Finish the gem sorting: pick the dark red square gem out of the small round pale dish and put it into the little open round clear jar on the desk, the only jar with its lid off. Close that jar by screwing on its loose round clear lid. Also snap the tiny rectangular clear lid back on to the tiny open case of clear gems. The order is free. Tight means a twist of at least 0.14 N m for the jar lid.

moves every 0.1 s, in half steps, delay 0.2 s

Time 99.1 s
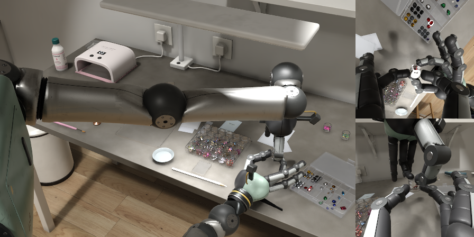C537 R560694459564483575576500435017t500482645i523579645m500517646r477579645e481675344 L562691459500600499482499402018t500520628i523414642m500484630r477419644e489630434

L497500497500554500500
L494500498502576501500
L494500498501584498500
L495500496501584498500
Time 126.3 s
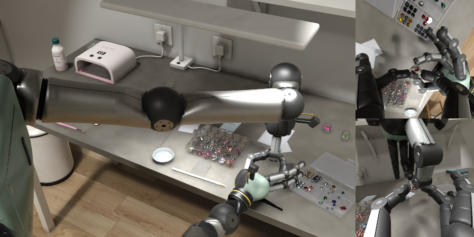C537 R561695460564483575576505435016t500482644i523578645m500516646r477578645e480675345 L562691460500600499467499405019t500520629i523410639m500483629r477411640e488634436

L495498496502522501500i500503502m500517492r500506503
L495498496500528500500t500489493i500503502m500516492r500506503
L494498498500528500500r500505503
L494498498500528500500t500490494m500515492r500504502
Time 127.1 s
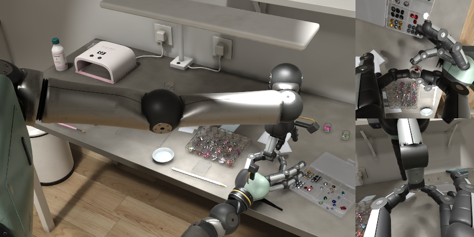C537 R561695460565483574576505435014t500483644i523578645m500515646r477578645e480674346 L561691459500600500440500420019t500520629i523414642m500484630r477422645e487636437

Rt500514494m500479491 L494498500m500513493
Rm500480491 Lt500490494
Rt500513494m500481492
Rm500482493 Lt500492496m500510495
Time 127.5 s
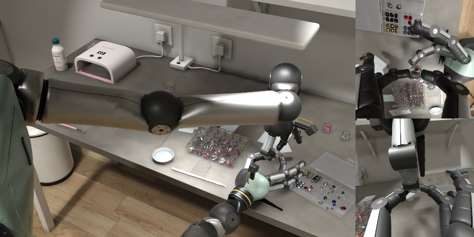C537 R561695460565483574576505435014t500483644i523578645m500515646r477578645e480674346 L561691459500600500432500427019t500521629i523414642m500484630r477422645e486638438

Rt500513495 Lt500497499m500503499
Lt500501500m500499500
hold
Lt500501500m500499500
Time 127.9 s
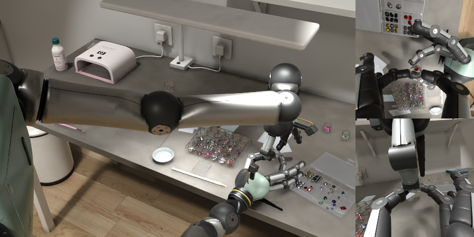C537 R561695460565483574576505435014t500483644i523578645m500515646r477578645e480675346 L561691459500600500432500427020t500521629i523414642m500484630r477422645e486638438

Rt500507497m500489496 Lt500501500m500498500
Rt500504498m500494498 Lt500503500m500496500
Ri500501500r500501500 Lt500507500i500495496m500493500r500492496
Ri500502499r500502499 Lt500508500i500491494m500493500r500486492
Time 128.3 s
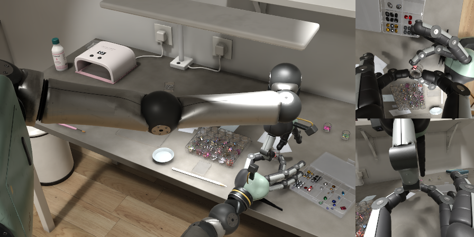C537 R561695460564483575576505435015t500483644i523578645m500516646r477578645e480675346 L561691459500600500432500427025t500523629i523414642m500481630r477422645e486638438

Lt500506500i500490493r500484491
Ri500501500m500492497r500501500 Lt500501500i500489492r500485490
Rt500505498i500500501m500491497r500500501 Lt500498500i500494495r500488491
Ri500499501r500499501 Lr500494495
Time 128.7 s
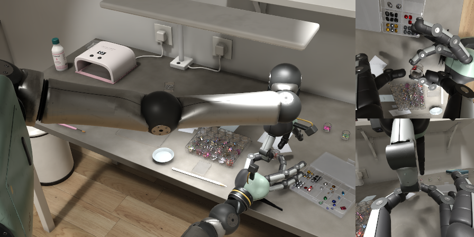C537 R561695460564483575576505435015t500483644i523580644m500516646r477580644e480675345 L561691459500600500432500427036t500529629i523403634m500475630r477404635e486638438

Ri500498501m500490497r500498501 Li500496496r500494494
Ri500499500 Lr500496496
Ri500499500 Li500497497r500496496
hold
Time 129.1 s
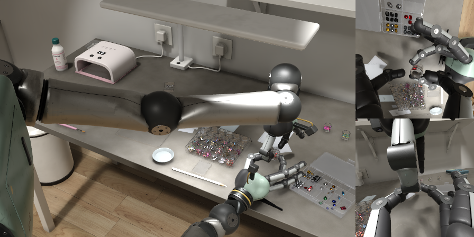C537 R561695460564483575576505435015t500483644i523578645m500516646r477578645e480675345 L561691459500600500432500427034t500527629i523399631m500475630r477401632e486638438

L495498496r500496496
L493500494
L493502494
L493502496
L494500498r500496496
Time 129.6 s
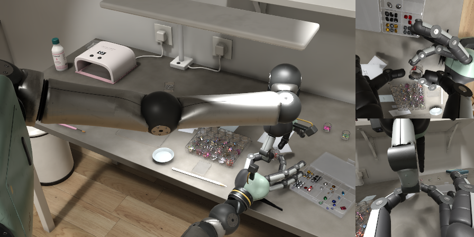C537 R561695460564483575576505435015t500483644i523578645m500515646r477578645e480675345 L561692459500600500432500426034t500527629i523398629m500475630r477402633e486638438

L494498498
hold
hold
Lt500498500m500501500
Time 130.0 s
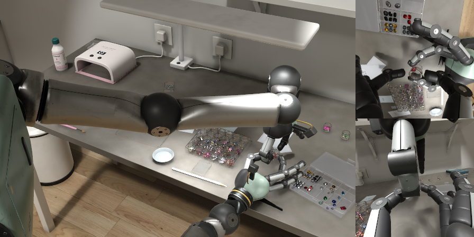C537 R561695460564483575576505435015t500483644i523578645m500515646r477578645e480675345 L561693459500600500432500427034t500527629i523398629m500475630r477402633e486639438

Lt500495500m500505500
Lt500492500m500508500
hold
Lt500499499i500501501m500502499r500496497
Lt500499498i500504504m500504497r500499499
Lt500497497i500506505m500507496r500503502
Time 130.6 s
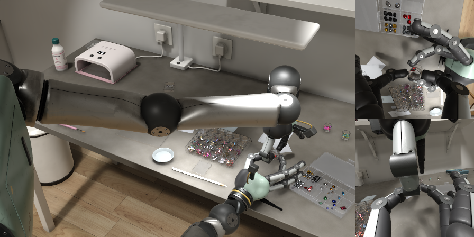C537 R561695460564483575576505435015t500483644i523578645m500516647r477578645e480675346 L561693459500600500432500427023t500521629i523398629m500481631r477402633e486639438

Li500506505m500506497r500507505
Lt500494498i500506505m500507498r500506505
Li500506505r500507505
Lt500496499i500507505m500504500r500507504
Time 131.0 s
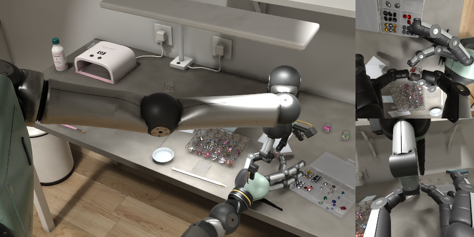C537 R561695460564483575576505435015t500483644i523578645m500515647r477578645e480675345 L561693459500600500432500427021t500522628i523404634m500482629r477406636e486639438

Lt500497499m500501500r500505503
Rt500504499m500491496 Li500501501r500504502
Ri500501500 Li500501501m500502499r500504502
Lr500503501
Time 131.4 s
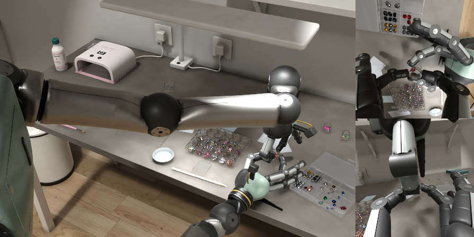C537 R561695460564483575576505435015t500483644i523578645m500516647r477578645e480675345 L561692459500600500432500427022t500521628i523410639m500482630r477412640e486639438

Rt500505499 Li500499499
hold
Rt500504499i500499500m500493498 Lt500498499i500497497r500499500
Rt500501499i500499500m500497499
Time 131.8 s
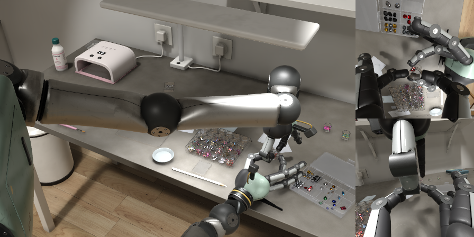C537 R561695460564483575576505435015t500483644i523579645m500515646r477578645e480675345 L561692459500600500432500427022t500521628i523411640m500481630r477415641e486639438

Rt500499500i500501500m500501500
Ri500501500
Rt500499500
Rt500499500m500500499 L495496496
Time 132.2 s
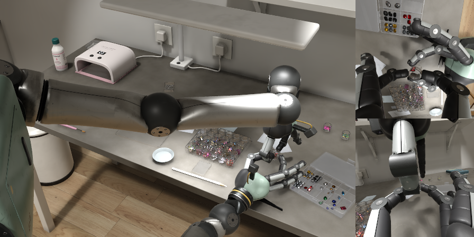C537 R561695460564483575576505435018t500482644i523579645m500517647r477578645e480675345 L561692459500600500432500427022t500521628i523412640m500481630r477414641e486639438

Rt500496500m500502500
Rt500493500i500508496m500508500r500508496 Lt500497499m500504498r500499500
Rt500489500i500513492m500512500r500514492
Ri500517489m500510500r500516491
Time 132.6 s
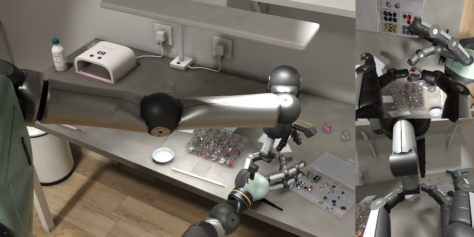C537 R561695460564483575576505435021t500480645i523579645m500518646r477578645e480675345 L561692459500600500432500426022t500521628i523412640m500481630r477414641e486639438

Ri500515489m500505500r500513491 Lr500499499
Ri500511491m500502500r500512491
Ri500507494r500505496
Ri500504497r500508493 Lr500501500
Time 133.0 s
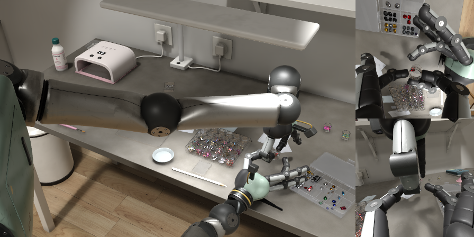C537 R561695460564483575576505435040t500470645i523597634m500529646r477596635e480675345 L561692459500600500432500427021t500521628i523412640m500482630r477413641e486639438

Rr500504496
Ri500501499r500503497
R495498494r500503497
R480500475
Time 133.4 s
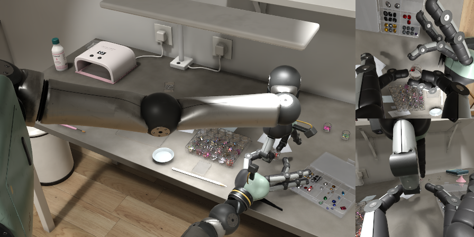C537 R561695460564483575576505435042t500470645i523602629m500529646r477599632e480675345 L561692459500600500432500427021t500521628i523412640m500482630r477414641e486639438

R460502453r500504496e505530433 L496496501
R444498429r500504496e506536402 L505504510505500497500
R434492420e498534393 L517512522508500494500
R427490414e490530391 L521520527509500492500m500504499
